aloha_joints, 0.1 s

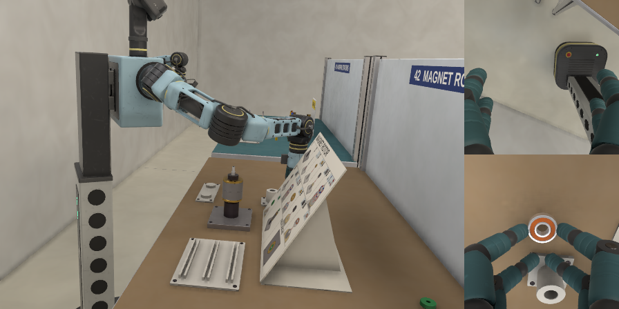R joints 47 60 -53 88 70 -88 134, 491 -380 895, 0 0 -100, -39 -92 0, 27, tips 18 -20 131, 19 23 131, -19 11 128, -19 -10 128. L joints 93 99 -78 136 -80 101 -52, 310 350 1076, 0 0 -100, 0 -100 0, 112, tips 19 66 131, 19 -66 131, -19 -66 131, -19 66 131. Torso joints 742. Base. Camera -249 -1453 1314, 41 88 -23, 91 -41 5
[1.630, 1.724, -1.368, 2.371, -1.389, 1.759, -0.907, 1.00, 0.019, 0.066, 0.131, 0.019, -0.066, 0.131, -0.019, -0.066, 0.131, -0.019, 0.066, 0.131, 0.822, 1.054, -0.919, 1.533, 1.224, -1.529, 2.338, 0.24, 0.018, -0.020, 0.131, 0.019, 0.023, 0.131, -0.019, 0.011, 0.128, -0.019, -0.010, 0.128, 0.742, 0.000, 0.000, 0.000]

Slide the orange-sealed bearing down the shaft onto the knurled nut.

[1.632, 1.724, -1.366, 2.371, -1.387, 1.762, -0.907, 1.00, 0.019, 0.066, 0.131, 0.019, -0.066, 0.131, -0.019, -0.066, 0.131, -0.019, 0.066, 0.131, 0.793, 1.223, -0.891, 1.820, 1.323, -1.560, 2.393, 0.11, 0.018, -0.013, 0.129, 0.019, 0.010, 0.128, -0.019, 0.011, 0.128, -0.019, -0.010, 0.128, 0.741, 0.000, 0.000, 0.000]
